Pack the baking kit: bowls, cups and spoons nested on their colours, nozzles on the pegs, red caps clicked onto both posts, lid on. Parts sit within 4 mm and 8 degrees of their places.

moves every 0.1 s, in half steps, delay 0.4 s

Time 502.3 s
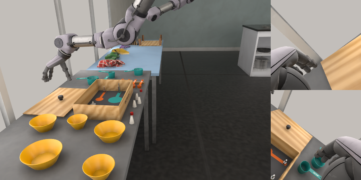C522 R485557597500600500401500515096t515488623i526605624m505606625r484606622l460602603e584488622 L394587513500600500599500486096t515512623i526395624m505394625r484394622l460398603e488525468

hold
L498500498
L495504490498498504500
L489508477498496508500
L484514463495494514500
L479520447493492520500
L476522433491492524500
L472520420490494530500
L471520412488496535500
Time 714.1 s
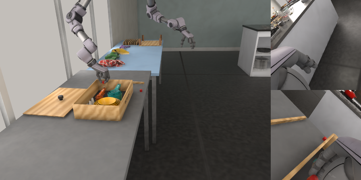C522 R439621588500600499599500511011t514532624i521559626m505558625r488542557l472539552e390521640 L607590707499600500434500575096t515510623i526396625m505396625r489460566l473462559e538522785

R500516502
R500510500
hold
hold
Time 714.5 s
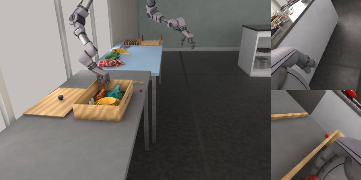C522 R439626588500600499599500511011t514532624i521559626m505558625r488542557l472539552e394524640 L607590707500600500434500575096t515510623i526396625m505396625r489460566l473462559e538522785

hold
Rt501504499i500497499m500498499
Rt501500500i500499500m500499500
R498498500t500499500i500501500m500501500
hold
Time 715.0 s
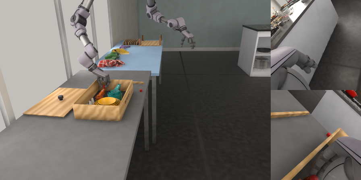C522 R439628588500600499599500511011t514532624i521559626m505558625r488542557l472539552e397526640 L607590707499600500434500575096t515510623i526396625m505396625r489460566l473462559e538522785

Rt500499500i500501500m500502500
Rt500499500i500501500
Rt500496500i501505500m500506500
Ri501506500m500507500r500499504l500499504
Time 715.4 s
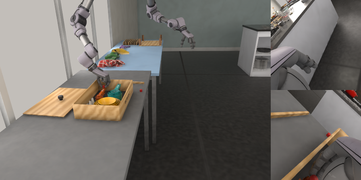C522 R439628588500600499599500511014t514531624i522560626m505559625r488542557l472539552e396526640 L607590707499600500434500575096t515510623i526396625m505396625r489460566l473462559e538522785

Rt501498500i500504500m500505500r500498506l500498505
Rr500498507l500498505
R500498500r500499505l500499504
R500490500r500500503
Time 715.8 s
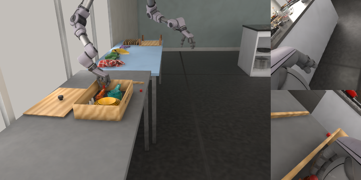C522 R439628588500600499599500511019t514529624i522563626m505562625r488542557l472539552e396526640 L607590707499600500434500575096t515510623i526396625m505396625r489460566l473462559e538522785

R500486500r500500502l500500502
R498484500
R498488502502500498500
R498494502
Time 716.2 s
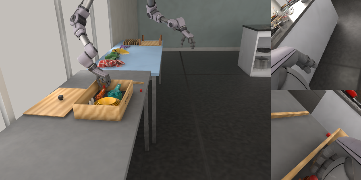C522 R439627588500600499599500511023t515527624i522566626m505566625r489540564l473537558e396525640 L607590707499600500434500575096t515510623i526396625m505396625r489460566l473462559e538522785

hold
hold
hold
hold
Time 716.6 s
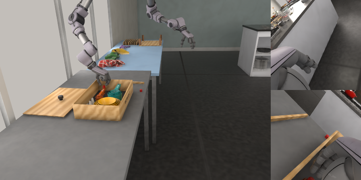C522 R438624588500600500599500511023t515527624i522566626m505566625r489540566l473537559e393524640 L607590707499600500434500575096t515510623i526396625m505396625r489460566l473462559e539522785

R500500498
hold
R498500498
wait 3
Rt500504500i500495500m500496500
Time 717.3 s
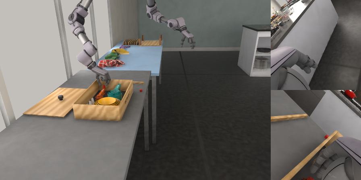C522 R438624588501600500599499511023t515527624i522566626m505566625r489540566l473537559e393523639 L607590707499600500434500575096t515510623i526396625m505396625r489460566l473462559e538522785

Rt500505500i499493500m500495500
Rt500505500m500495500
Rt500505500i499493499m500495500
Rt500504500i499493499m500495500
Rt500504500m500495500
Rt500505500i500495500m500495500
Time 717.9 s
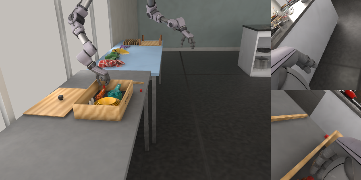C522 R438624588500600500599500511017t515530624i522562626m505563625r489540566l473537559e393523639 L607590707499600500434500575096t515510623i526396625m505396625r489460566l473462559e538522785

Rt500505500i500496500m500495500
Rt500505500m500495500
Rt500505500i500499500
R500502500t501506498i500496499m500497498
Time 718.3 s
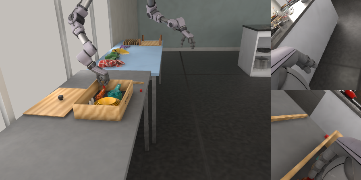C522 R438624588500600500599500511005t515535624i521554625m505557626r489540566l473537559e393523639 L607590707499600500434500575096t515510623i526396625m505396625r489460566l473462559e538522785

R500504502500500502500t502519492i499490496m500491495r500500498l500501498
R500508502t503523490i499487495m500489494r500500497l500500497
R500512504t502513495i499492497m500494498
R498518506t501503499i500498499m500500501r500500497l500500498
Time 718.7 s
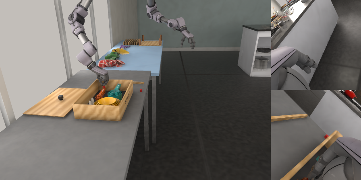C522 R438624588501600500599499511000t515540625i521552626m505551626r489540566l473537559e393523639 L607590707499600500434500575096t515510623i526396625m505396625r489460566l473462559e538522785

R498520506t501502499i500499499m500501500r500500497l500500498
R495526510t501509496i500496498m500498498l500500498
R493530512t504525488i499488495m500491495r500501498l500501498
R491530512t506539478i499482491m500485491r500501498
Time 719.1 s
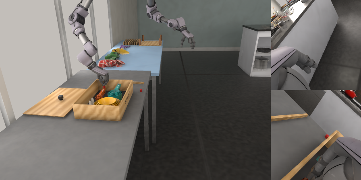C522 R439625588500600500599500511000t514543624i521550625m505548624r489540563l473538557e394524640 L607590707499600500434500575096t515510623i526396625m505396625r489460566l473462559e538522785

Rt506536481i499484492m500487492r500501498l500501498
Rt505531485i499485493m500491494r500501498l500501498
Rt504525489i499488495m500494496l500501499
Rt503519492i499491497m500496498
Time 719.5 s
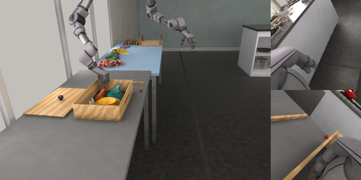C522 R439625588501600500599499511000t514541624i521548624m505546623r489541560l473538554e394524640 L607590707499600500434500575096t515510623i526396625m505396625r489460566l473462559e538522785

R492522508t503517493i499494497m500498498r500500501l500500501
R492506502t502505498i500505501m500506501r500499504l500499503
R494498500t502491500i501515501m500516502r500498507l500499505
R496498498t501486500i501514500m500518502r500498507l500499505
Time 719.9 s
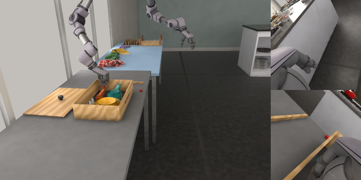C522 R439625588501600500599499511000t514542624i520548624m505546623r488542558l472539552e394524640 L606590707499600500434500575096t515510623i526396625m505396625r489460566l473462559e538522785

R498504498t501487501i502517500l500499504
R504514498i501510499r500500502
R504518498
R502516500i500501500
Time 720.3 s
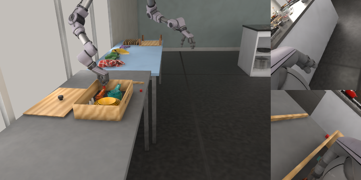C522 R438625588500600500599500511000t514540624i521551626m505552624r489541562l473539555e393524640 L607590707499600500434500575096t515510623i526396625m505396625r489460566l473462559e539522785

R500510500
hold
hold
hold
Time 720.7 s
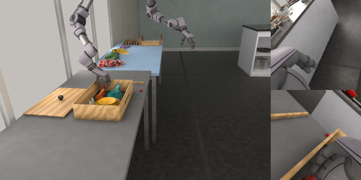C522 R439627588500600500599500511023t515528625i522566625m505566625r489540566l473538559e396525639 L607590707499600500434500575096t515510623i526396625m505396625r489460566l473462559e539522785

Rt500505500i500497500m500496500
Rt500506500i500495500m500495500
Rt500506500m500495500
Rt500506500i500495500m500495500
Rt500505500i500495500m500495500
